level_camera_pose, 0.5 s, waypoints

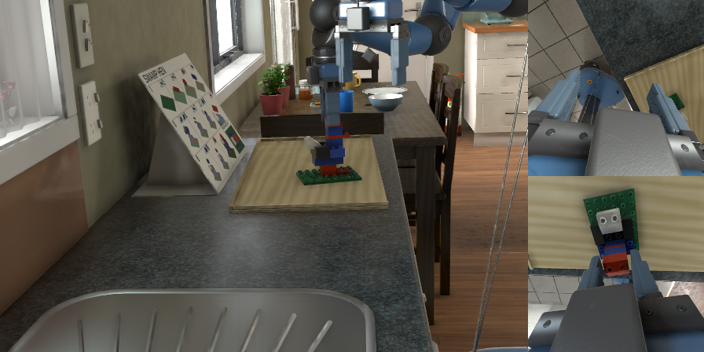R 128 301 1585, 0 100 0, -14 0 99, 39. L 169 167 1227, 0 100 0, -75 0 66, 94. Base. Camera 1342, -1 26 97, 100 6 0
R532575646500600500486500599039 L542542557500600500425500566094 B500500500

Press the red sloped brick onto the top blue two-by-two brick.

R529570646500600500487500599070
